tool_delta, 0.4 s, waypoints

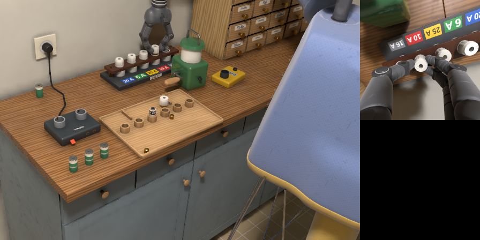R -19 863 1751, -1 100 -1, -94 -1 -34, 22, tips 0 -23 176, 15 21 178, -15 21 178. Camera 1817, 5 57 82, 100 -9 0

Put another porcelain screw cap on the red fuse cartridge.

R501500500500499583485t500517493i500487495m500487496
